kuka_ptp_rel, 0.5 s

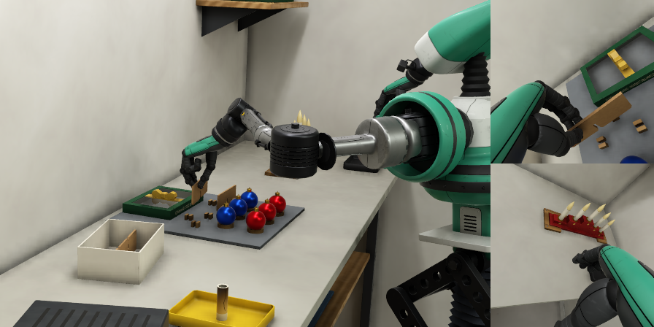R joints -3 124 25 124 95 -55 54, 470 -239 237, 0 0 -100, 100 0 0, 96, tips 15 -12 123, 21 106 124, 4 106 125, -13 107 122, -28 104 102. L joints 81 82 -71 110 52 -74 66, 528 431 122, 7 4 -100, -83 -55 -8, 0, tips 15 -38 124, 23 -53 125, 7 -52 125, -10 -41 57, -21 -41 52. Torso joints 235. Base. Camera -927 1533 609, 74 -64 -23, -65 -76 4

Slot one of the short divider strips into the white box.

R: PTP_REL {A1 0.05, A2 -0.08, A3 -0.05, A4 0.02, A5 -0.02, A6 -0.02, A7 -0.04}
L: PTP_REL {A1 -0.58, A2 1.83, A3 1.16, A4 -1.82, A5 -2.35, A6 -10.25, A7 12.03}
L: SET_ring({ring_x -0.6, ring_y -2.4, ring_z -1.1})
L: SET_little({little_x -0.5, little_y -1.3, little_z -1.2})
